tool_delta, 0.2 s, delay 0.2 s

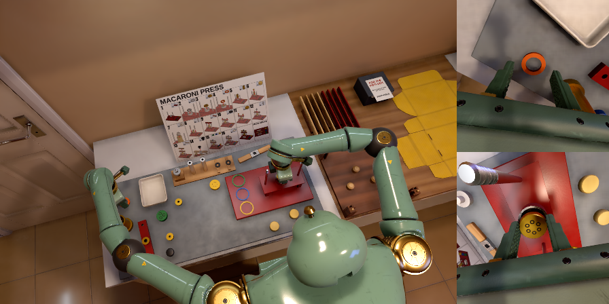R 140 1110 438, 12 99 1, 15 0 -99, 40. L -482 1184 379, 0 100 0, 62 0 -78, 57. Base. Camera 1240, -5 90 43, 100 5 0

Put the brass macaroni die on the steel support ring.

R500499502501501500487 L500500500500500500500 B500500500
